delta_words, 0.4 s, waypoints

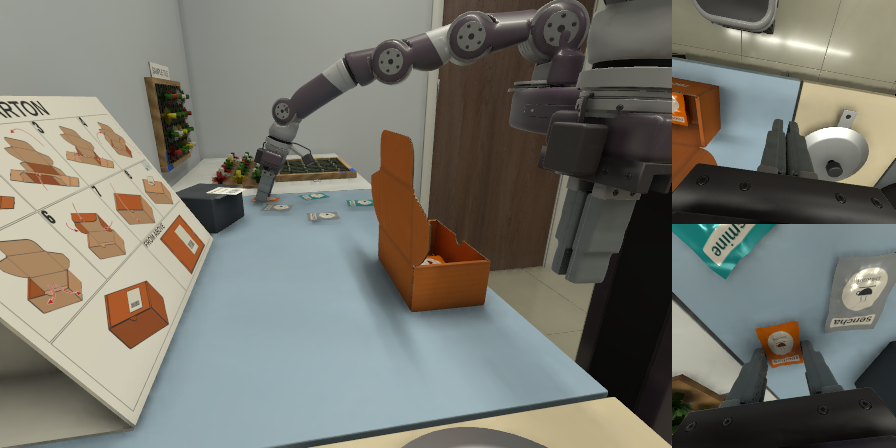R -198 242 923, -35 94 -1, 0 -1 -100, 44. L 205 137 274, -7 100 -2, 15 -1 -99, 6. Base. Camera 258, -1 34 94, 100 2 0

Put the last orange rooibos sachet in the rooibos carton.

R right 10 up 47 tipaway 0 close 2 L right 0 open 2 B500500500
